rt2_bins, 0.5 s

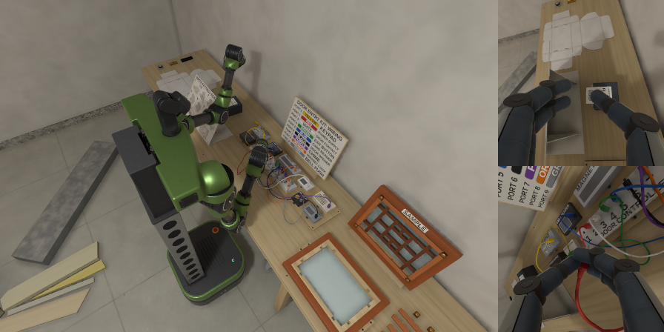R 505 50 221, 46 35 -81, -49 -66 -57, 0, tips 0 -9 145, 12 -1 143, -12 13 146. L 601 598 413, -10 70 -71, 95 -14 -28, 23, tips 0 20 146, 12 -20 147, -12 -19 147. Base. Camera -106 -755 1360, 33 52 -79, 85 -53 0

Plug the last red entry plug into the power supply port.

0 129 128 127 128 128 128 255 128 128 128 128 128 128 128 128 128 130 128 127 128 128 128 209 128 128 128 128 128 128 128 128 128 128 128 128
